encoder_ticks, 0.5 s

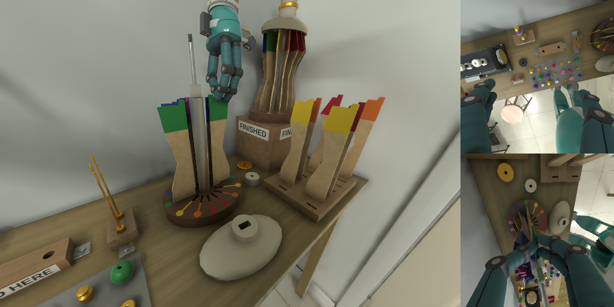R joints 106 45 -86 65 -61 92 25, 532 -124 1017, -23 12 -97, -94 -30 18, 0, tips 0 -8 144, 12 7 146, -12 7 146. L joints 94 97 -54 121 -63 102 -39, 340 322 1126, 1 0 -100, 0 -100 0, 126, tips 0 75 145, 12 -74 147, -12 -74 147. Torso joints 473. Base. Head -19 27. Camera 195 -30 1054, 84 -29 -45, -32 -95 0
3256,2558,1070,2788,1349,3096,2327,0,0,-8,144,12,7,146,-12,7,146,3112,3156,1434,3424,1326,3210,1604,126,0,75,145,12,-74,147,-12,-74,147,473,0,0,2048,1833,2355

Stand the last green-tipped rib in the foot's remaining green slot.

3253,2559,1069,2791,1347,3092,2327,0,0,-7,144,12,6,146,-12,6,146,3112,3156,1434,3424,1326,3210,1604,126,0,75,145,12,-74,147,-12,-74,147,473,0,0,2048,1834,2354
